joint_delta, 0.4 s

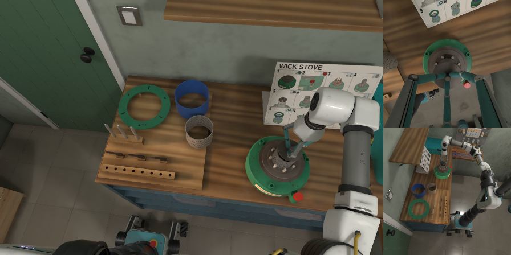R joints 76 82 -68 75 -94 97 -51, 463 -601 1086, 0 0 -100, -73 -68 0, 11, tips 0 -10 199, 10 7 199, -11 6 199. Torso joints 462. Base. Camera 109 -331 1893, 44 10 -89, 14 -99 -4

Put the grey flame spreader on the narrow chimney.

R482504493506506477503489t500509497i485493494m513492495 B500500500
